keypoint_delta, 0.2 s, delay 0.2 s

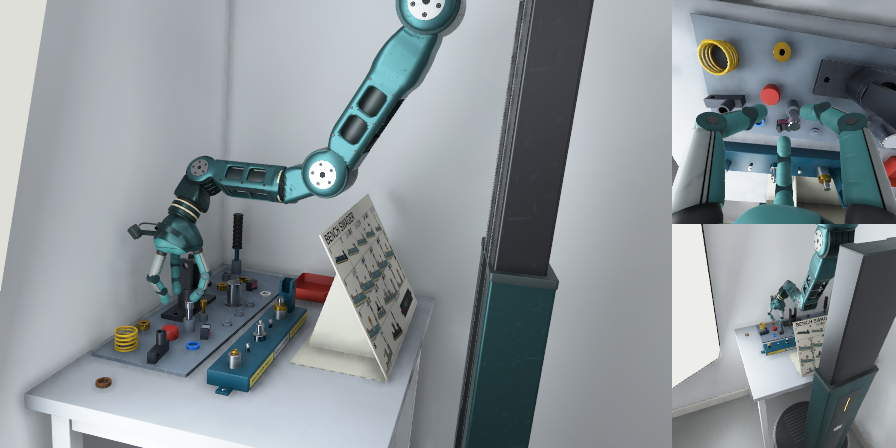R -282 467 1158, 3 100 -2, 62 0 78, 46, tips 0 -31 152, 27 15 152, -27 16 153. Base. Camera 563, 2 25 97, 100 -8 0

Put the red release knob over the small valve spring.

R488534477486500506503500503t500500500i500500500m500500500
